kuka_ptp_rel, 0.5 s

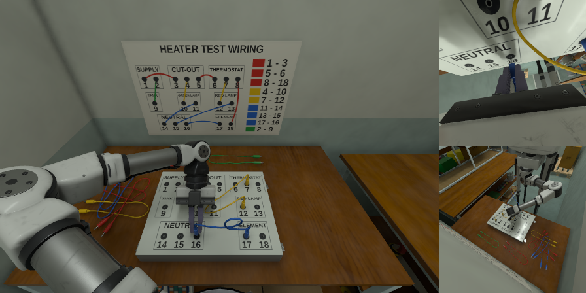R joints -66 104 104 118 53 99 -47, 519 70 90, -66 0 -76, 0 -100 -1, 12. Torso joints 669. Base. Head 0 39. Camera 255 0 611, 78 0 -63, 0 -100 0

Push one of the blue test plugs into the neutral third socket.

PTP_REL {A1 0.36, A2 -0.92, A3 1.27, A4 -0.19, A5 1.27, A6 -0.76, A7 0.09}
GRIP(0.3)
